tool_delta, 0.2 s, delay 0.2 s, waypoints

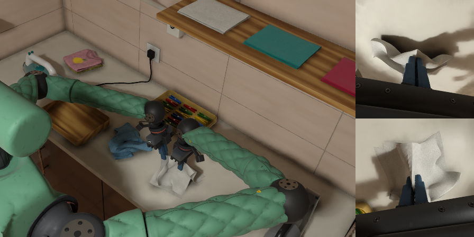R 120 1259 1081, -4 100 3, -63 0 -78, 4. L 51 1259 1132, 25 95 -20, 63 0 78, 2. Base. Camera 1340, 6 68 73, 100 -8 0

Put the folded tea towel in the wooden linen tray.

R498500450500496500502 L484500453500504500502 B500500500
